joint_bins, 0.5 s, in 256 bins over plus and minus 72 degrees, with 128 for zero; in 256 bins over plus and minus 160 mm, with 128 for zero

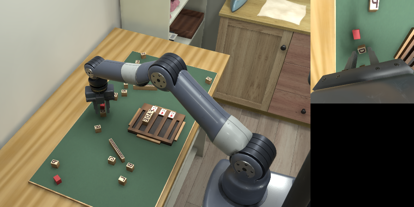R joints 17 66 41 0 73 47, 666 -183 49, 0 -1 -100, -90 -44 0, 35. Torso joints 528. Base. Camera 141 713 1079, 22 -68 -70, -95 -32 1

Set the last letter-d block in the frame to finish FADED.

128 129 128 128 127 128 22 128 128 128 128
